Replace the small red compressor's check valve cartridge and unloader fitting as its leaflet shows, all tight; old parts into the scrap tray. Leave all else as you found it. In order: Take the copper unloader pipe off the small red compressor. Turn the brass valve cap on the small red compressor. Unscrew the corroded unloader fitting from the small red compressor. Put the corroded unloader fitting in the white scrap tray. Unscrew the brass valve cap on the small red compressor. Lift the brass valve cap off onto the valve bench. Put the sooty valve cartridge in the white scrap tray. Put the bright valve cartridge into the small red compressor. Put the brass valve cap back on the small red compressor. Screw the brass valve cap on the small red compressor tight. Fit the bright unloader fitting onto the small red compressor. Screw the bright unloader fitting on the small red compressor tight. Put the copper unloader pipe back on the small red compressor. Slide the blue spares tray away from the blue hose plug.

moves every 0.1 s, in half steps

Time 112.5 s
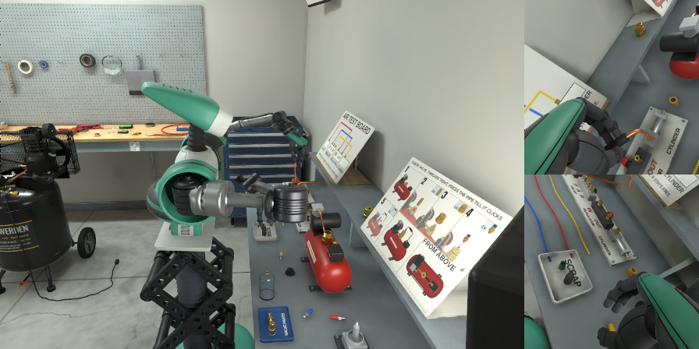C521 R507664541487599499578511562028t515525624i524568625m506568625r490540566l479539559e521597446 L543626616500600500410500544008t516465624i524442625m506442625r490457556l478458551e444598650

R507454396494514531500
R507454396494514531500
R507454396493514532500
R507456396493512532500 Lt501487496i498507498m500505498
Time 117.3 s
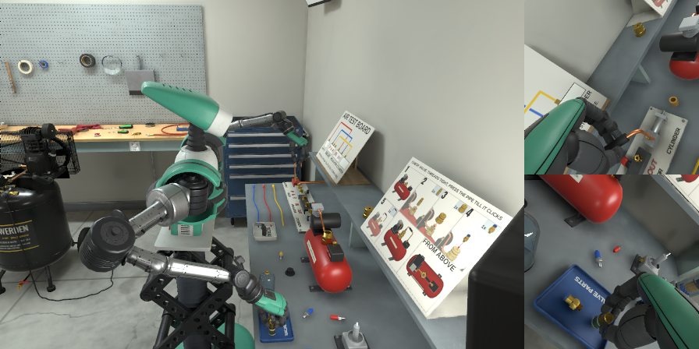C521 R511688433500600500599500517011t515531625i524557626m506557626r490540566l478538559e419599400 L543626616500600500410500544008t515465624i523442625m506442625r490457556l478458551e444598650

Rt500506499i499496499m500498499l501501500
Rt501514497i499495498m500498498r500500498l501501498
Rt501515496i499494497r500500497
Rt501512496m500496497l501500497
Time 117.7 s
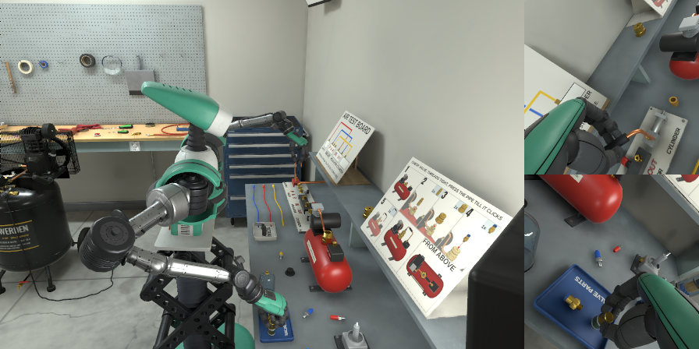C521 R511688433500600500599500517008t515534624i524557626m506558626r490540564l479539558e419599400 L543626616500600500410500544008t515465624i523442625m506442625r490457556l478458551e444598650

Ri498493498r500500497
Ri498492498m500494497r500500497l500500498
Rt502510497r500500497l500500498
Rr500500497l500500498
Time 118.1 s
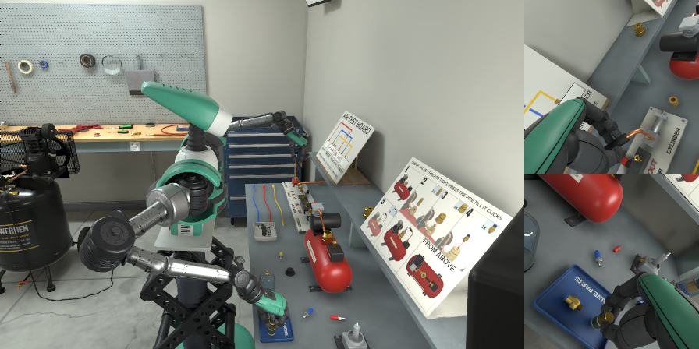C521 R511688433500600500599500517008t515534624i524557626m507558626r490540561l479539555e419599400 L543626616500600500410500544008t515465624i523442625m506442625r490457556l478458551e444598650

R500496500t502511497l500501498
R501490502t502512497i498492497m499494497r500501497l500501498
R505480502m499494497l500501498
R513472500t502512496l500501498
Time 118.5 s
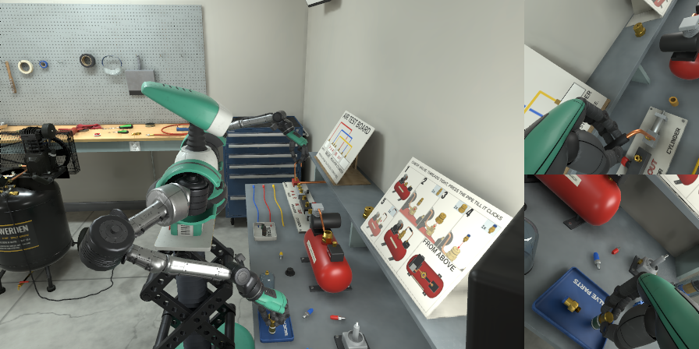C521 R512686433500600500599500517008t515534624i524557626m506556625r490541558l479541552e419598400 L543626616500600500410500544008t515465624i523442625m506442625r490457556l478458551e444598650

R524466500t503513496r499501499
R531464501i498491497l500501499
R529470502r500501499
R522478501t502513496r500501499
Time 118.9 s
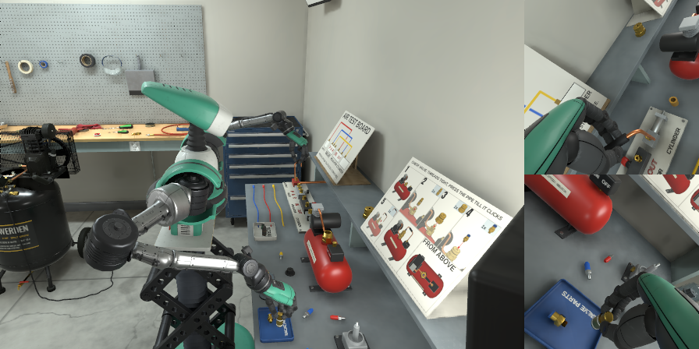C521 R517679434500600500599500517007t515534624i524557626m506556624r490542557l478542551e422597399 L543626616500600500410500544008t515465624i523442625m506442625r490457556l478458551e444598650

R513488500i498490496
Rt502514495r500501499
hold
R500498500
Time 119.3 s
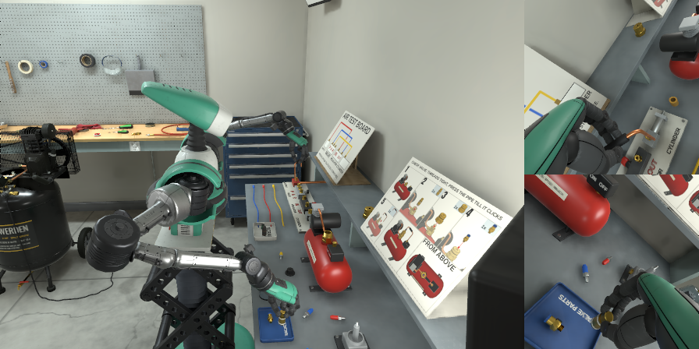C521 R518678434500600500599500517007t515535624i525557626m506556624r490543556l478542551e423597398 L543626616500600500410500544008t515465624i523442625m506442625r490457556l478458551e444598650

hold
hold
R503490501499500507500
R507476506499500516500
R515460519500500520500
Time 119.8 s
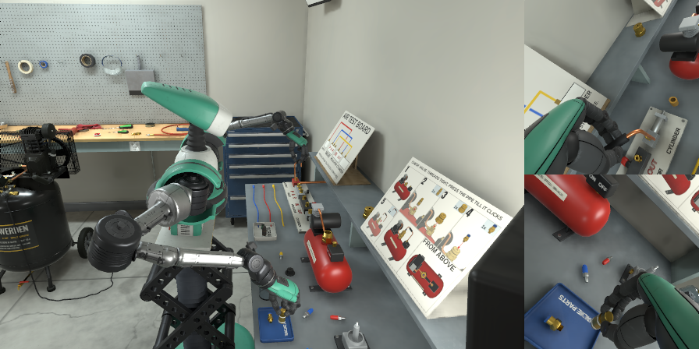C521 R519676434495600499598505517007t515535624i525557626m506556624r490543556l478542551e425596398 L543626616500600500410500544008t515465624i523442625m506442625r490457556l478458551e444598650

R522450534500498520500
R536444554499498516500e572522478
R545442570499498512500t504514496i497490496m500496499
R551444582499498503500
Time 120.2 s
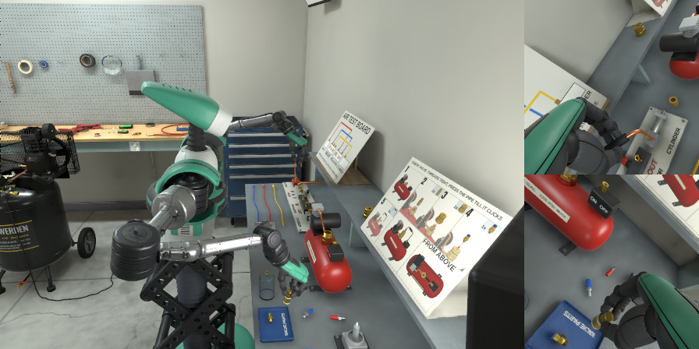C521 R525665444484599499597516517007t515535624i525557626m506556624r490543556l478542551e439599394 L543625616500600501410500544008t515465624i523442625m506442625r490457556l478458551e444598650

R551448589500498496500
R553450592500496487500
R553450592502496481500
R552450591502498479500
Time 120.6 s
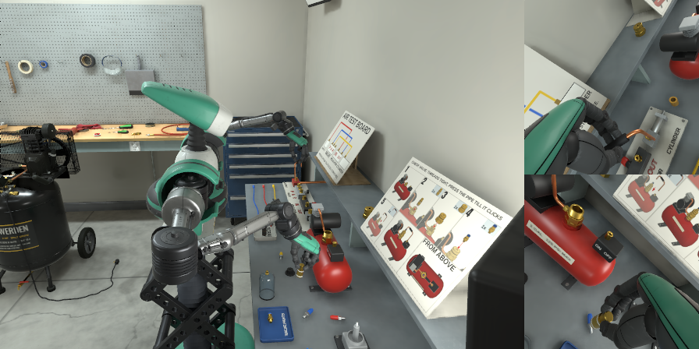C521 R536655462491600499598509520007t515535624i525557626m506555625r490543556l478542551e460600394 L543626616500600501410500544008t515465624i523442625m506442625r490457556l478458551e444598650

R552450591502498481500
R555450592501498488500
R557452591502496495500
R559454592501496497500e613484554
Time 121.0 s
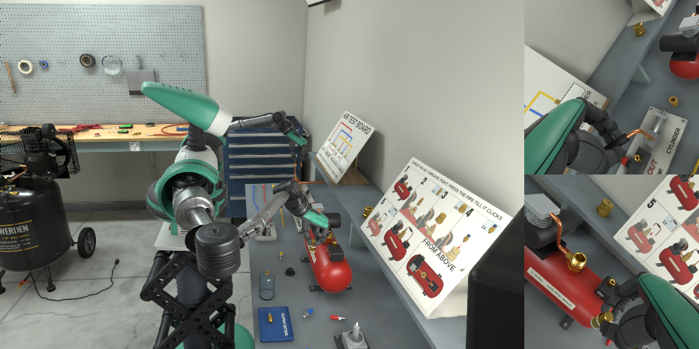C521 R547645481500600500598501521007t515535624i525557626m506555625r490543556l478542551e482600400 L543626616500600501410500544008t515465624i523442625m506442625r490457556l478458551e444598650

R558458590e602478559
R554470585502498495500
R549482579504498494500
R538498564506498493500
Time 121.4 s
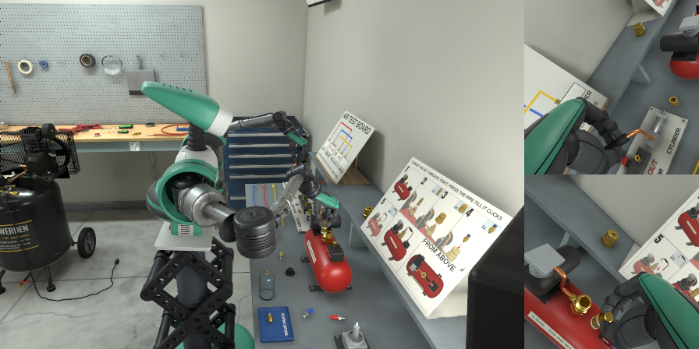C521 R558639499502600501597498523007t515535624i525557626m506555625r490543556l478542551e501597413 L543626616500600501410500544008t515465624i523442625m506442625r490457556l478458551e444598650

R529506548506500493500 Li499506498
R517512527
R510510513
hold
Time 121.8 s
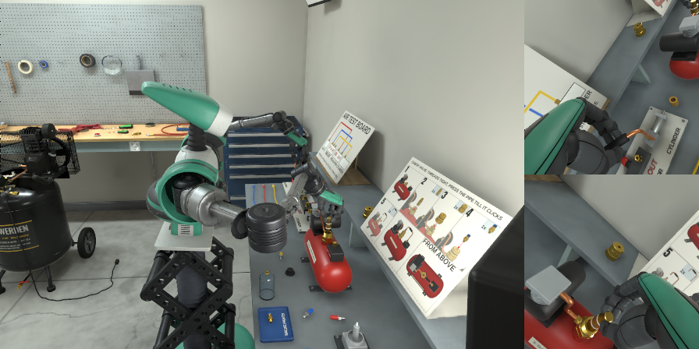C521 R563640506504600503597495523007t515535624i525557626m506555625r490543556l478542551e506598418 L543626616500600500410500544008t515465624i523442625m506442625r490457556l478458551e444598650

R501502502
hold
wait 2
R499504498
R497510499497498499500t502514495i497488496m500497499
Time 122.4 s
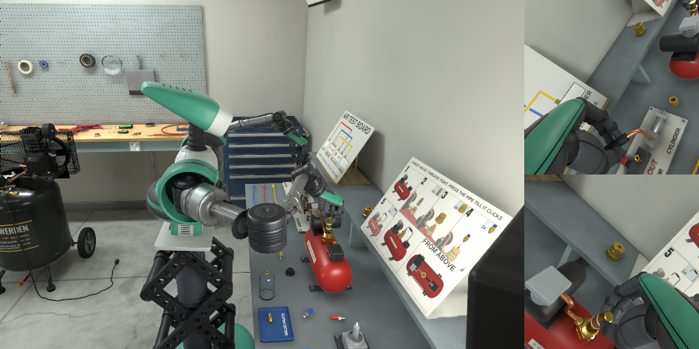C521 R563641506505600503597495523007t515535624i525557626m506555625r490543556l478542551e506598418 L543626616500600500410500544008t515465624i523442625m506442625r490457556l478458551e444598650

R497516499496498500500
R497518499496500500500
R499520498
R500520500
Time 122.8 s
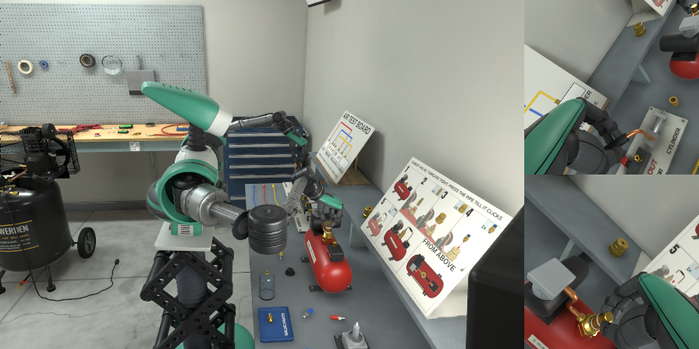C521 R563645506505600501597495523007t515535624i524557626m506556625r490543556l478542551e506600419 L543626616500600500410500544008t515465624i523442625m506442625r490457556l478458551e444598650

R500524500
R500524500
R499522498
R499518498
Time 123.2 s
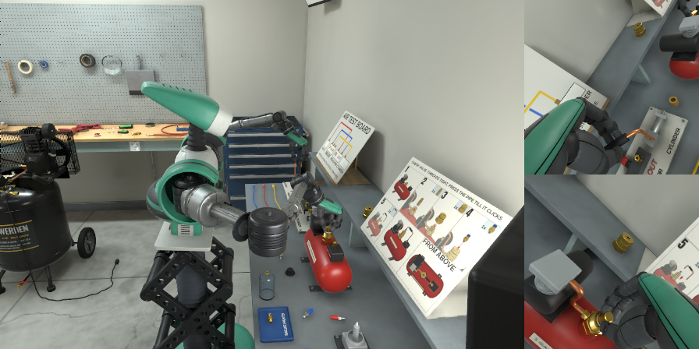C521 R563649506505600501597495523007t515535624i524557626m506556625r490543556l478542551e506602419 L543626616500600500410500544008t515465624i523442625m506442625r490457556l478458551e444598650

hold
hold
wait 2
Rt502511497i498491497m500498499
Rt501504499i499497499m500499500
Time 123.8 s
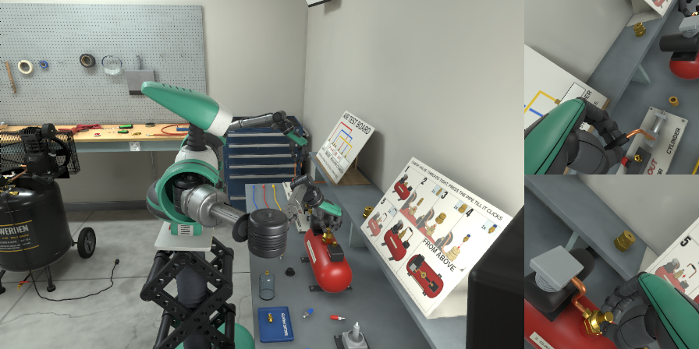C521 R563651506505600501597495523007t515535624i524557626m506556625r490543556l478542551e506602419 L543626616500600500410500544008t515465624i523442625m506442625r490457556l478458551e444598650

Rt500499500i500501500m500501500
Rt500499500i500501500m500502500
Rt500498500i500502500m500502500
Rt500498500i500502500m500503500
Rt500495499i500507499m500508500r500499501l500499501
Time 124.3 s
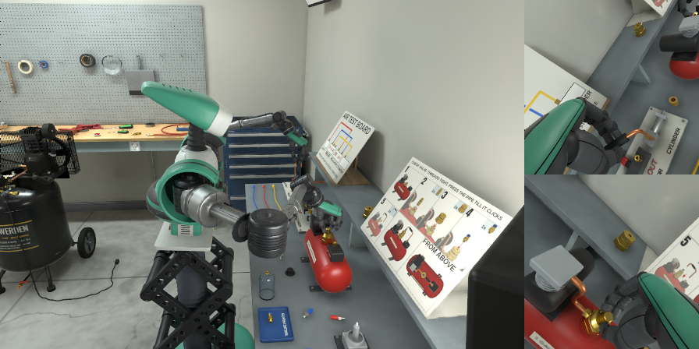C521 R563651506505600501597495523012t515532624i525560626m506558625r490543556l478542551e506602419 L543626616500600500410500544008t515465624i523442625m506442625r490457556l478458551e444598650

Rt500493500i499509499m500510500r500499502
Rt500496500i499506499r500498506l501498505
Rr500499504l501499503
Rm500501500l501499506
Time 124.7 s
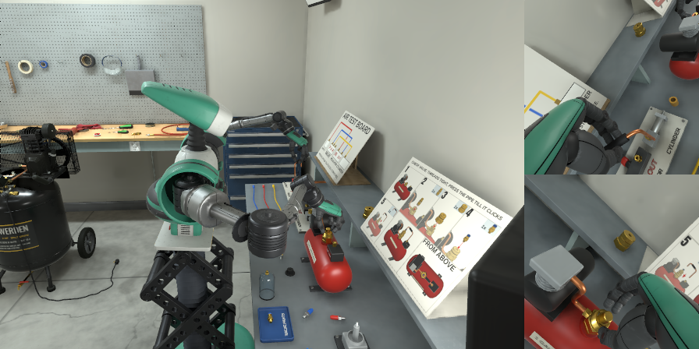C521 R563651506505600501597495523026t515526624i524568625m506568625r490541561l479540555e506602419 L543626616500600500410500544008t515465624i523442625m506442625r490457556l478458551e444598650

Rr500500502
Rl500499504
R500494500r500500502l500500502
R501488502r500500502
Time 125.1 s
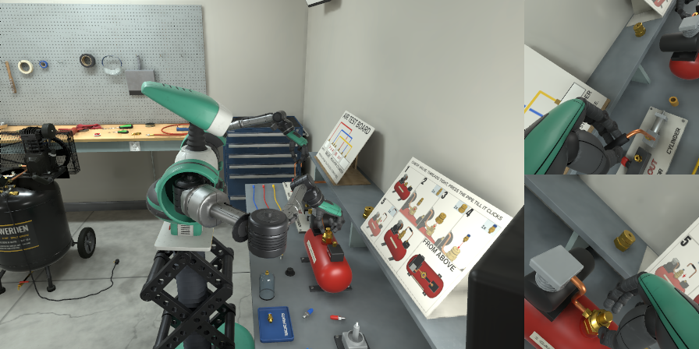C521 R563650506505600501597495523026t515527624i524567625m506568625r490541563l479539559e506602419 L543626616500600500410500544008t515465624i523442625m506442625r490457556l478458551e444598650

R505476502r500500502
R511464506t500496500i500503500m500503500r500500502
R527450512499500503500t500491500i500509500m500509500
R544442520498500505500t500489500i500510500m500510500r500500501
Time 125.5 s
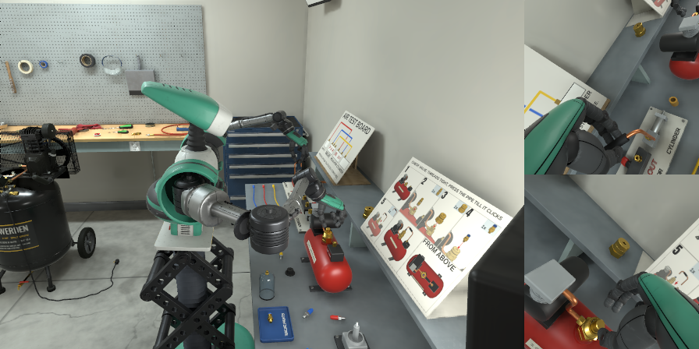C521 R565644507504600501597496523033t515523624i524571625m506571625r490541565l479539560e508600421 L543626616500600500410500544008t515465624i523442625m506442625r490457556l478458551e444598650

R563442528499500507500
R577448533
R585464536500500504500
R588478539
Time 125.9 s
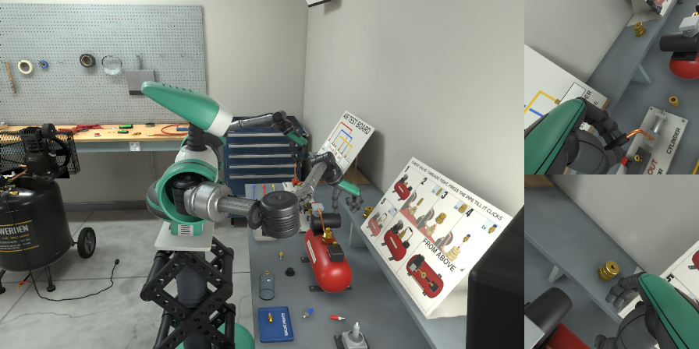C521 R579634513500600500597500524048t515515624i524578625m506578625r490541565l479539560e515595432 L543626616500600501410500544008t515465624i523442625m506442625r490457556l478458551e444598650

R588490539
R588494539501500497500
R579498534
R566500529
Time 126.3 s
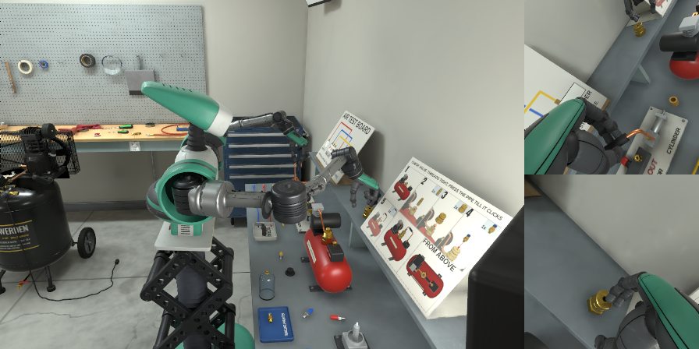C521 R596632521499600500597501524048t515515624i524578625m506578625r490541565l479539560e521595448 L543626616500600501410500544008t515465624i523442625m506442625r490457556l478458551e444598650

R549500522
R533500514
R516500506
hold
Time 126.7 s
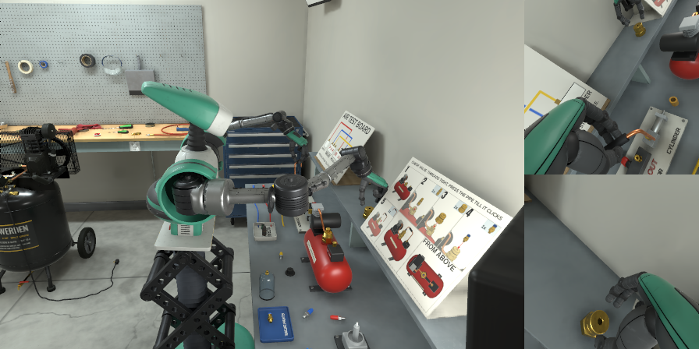C521 R604632524499600500597501524048t515515624i524578625m506578625r490541565l479539560e523595456 L543626616500600500410500544008t515465624i523442625m506442625r490457556l478458551e444598650

hold
hold
R499506498
R499512498
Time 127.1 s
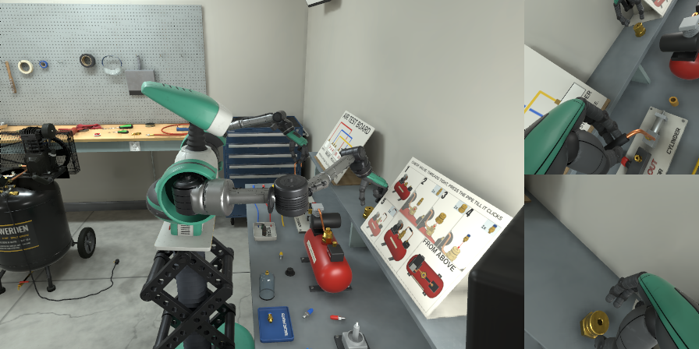C521 R604632524500600500597500524048t515515624i524578625m506578625r490541565l479539560e523595456 L543626616500600500410500544008t515465624i523442625m506442625r490457556l478458551e444598650

R499522498
R499526498
R499528498
R500524500
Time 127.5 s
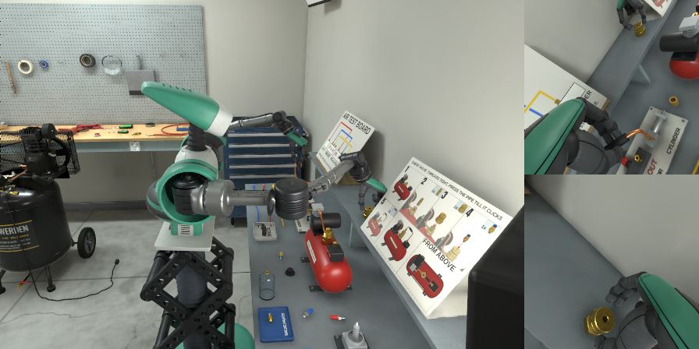C521 R604637524500600500597500524048t515515624i524578625m506578625r490541565l479539560e523597455 L543626616500600500410500544008t515465624i523442625m506442625r490457556l478458551e444598650

R500518500
R500514500
hold
hold
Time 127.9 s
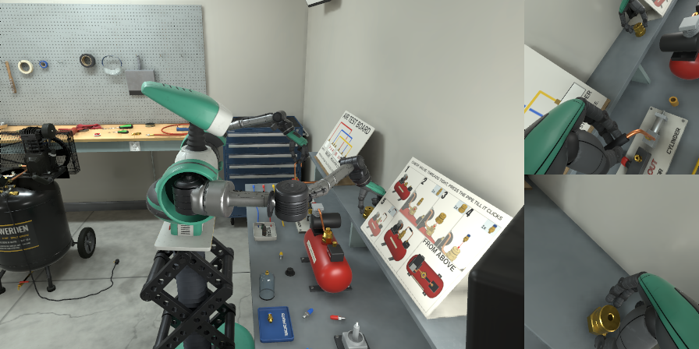C521 R604640524500600500597500524048t515515624i524578625m506578625r490541565l479539560e523598455 L543626616500600500410500544008t515465624i523442625m506442625r490457556l478458551e444598650

hold
Rt500506500i500495500m500495500
hold
Ri500495500m500495500
Rt500504500i500495500m500495500
